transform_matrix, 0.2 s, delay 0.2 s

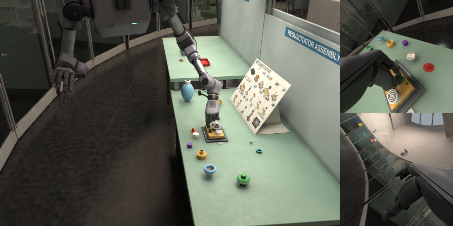R 450 -343 472, 69 -31 -65, 71 12 69, 96, tips 15 -12 123, 26 105 124, 5 106 125, -16 106 122, -40 102 103. L 233 410 61, -1 1 -100, -83 56 1, 0, tips 15 -37 124, 21 -54 125, 5 -45 63, -12 -42 56, -28 -39 52. Base. Camera 1561 -398 916, -82 35 -45, 40 92 -2
right matrix: 0.134 0.711 0.690 0.450 0.943 0.122 -0.309 -0.343 -0.304 0.692 -0.655 0.472; gripper: 0.096; thumb: 0.015 -0.012 0.123; index: 0.026 0.105 0.124; middle: 0.005 0.106 0.125; ring: -0.016 0.106 0.122; little: -0.040 0.102 0.103
left matrix: -0.565 -0.825 -0.005 0.233 -0.825 0.565 0.007 0.410 -0.003 0.008 -1.000 0.061; gripper: 0.000; thumb: 0.015 -0.037 0.124; index: 0.021 -0.054 0.125; middle: 0.005 -0.045 0.063; ring: -0.012 -0.042 0.056; little: -0.028 -0.039 0.052
base: 0.000 0.000 0.000

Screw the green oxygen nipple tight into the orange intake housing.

left matrix: -0.991 -0.136 -0.003 0.235 -0.136 0.991 0.001 0.410 0.003 0.001 -1.000 0.061; thumb: 0.016 -0.049 0.120; index: 0.020 -0.045 0.121; middle: 0.005 -0.044 0.063; little: -0.027 -0.040 0.052
